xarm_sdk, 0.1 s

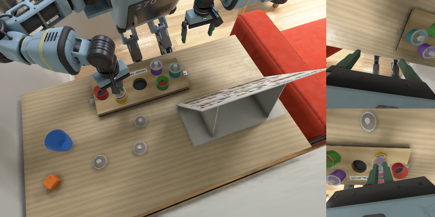R 377 -312 106, 0 0 -100, 11 -99 0, 15. L 319 79 141, -1 0 -100, -16 -99 0, 110. Base. Camera 784 -329 732, -37 19 -91, 48 88 -1
right.set_servo_cartesian([377.0, -312.0, 106.2, 179.8, 0.1, 6.2])
right.set_gripper_position(112)
left.set_servo_cartesian([318.9, 78.8, 141.0, 179.9, 0.6, -9.0])
left.set_gripper_position(846)
base.move(0.0, 0.0, 0.0)

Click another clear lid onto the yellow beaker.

right.set_servo_cartesian([376.0, -312.3, 100.2, 179.8, 0.1, 6.2])
right.set_gripper_position(0)
